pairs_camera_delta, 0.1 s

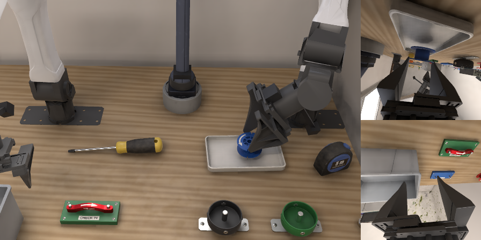R -305 117 694, 13 93 36, 96 -20 17, 75. L 154 41 864, -78 49 38, 8 69 -72, 54. Camera 1472, 0 -73 -68

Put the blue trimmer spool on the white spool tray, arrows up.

R: position x=+0 y=+0 z=+0 | L: position x=-1 y=+1 z=+0 rotation rx=-0.5 ry=+0.6 rz=+0.6 grip=-4
